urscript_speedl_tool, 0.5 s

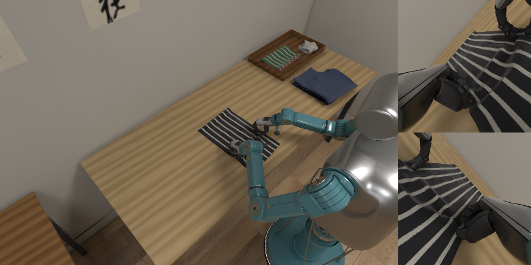R 320 1208 970, -2 100 1, -80 -3 60, 16, tips 16 33 123, 21 64 125, 4 65 125. L 176 1208 823, -1 100 2, 58 3 -81, 21, tips 15 -30 124, 21 -65 125, 4 -67 125. Base. Camera 1223, -1 78 63, 100 2 0

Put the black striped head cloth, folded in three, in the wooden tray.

speedl(in_tool([0.000, 0.004, 0.002, -0.02, -0.01, 0.00]), a=5) # right
rq_move(229) # right
set_thumb([-0.001, -0.003, 0.002]) # right
set_index([0.000, 0.000, 0.001]) # right
set_middle([0.000, -0.002, 0.001]) # right
speedl(in_tool([-0.001, -0.005, -0.001, 0.02, 0.00, 0.00]), a=5) # left
rq_move(251) # left
set_thumb([0.000, -0.008, -0.001]) # left
set_index([0.000, 0.008, -0.001]) # left
set_middle([0.000, 0.009, -0.001]) # left
set_base([0.000, 0.000, 0.000])
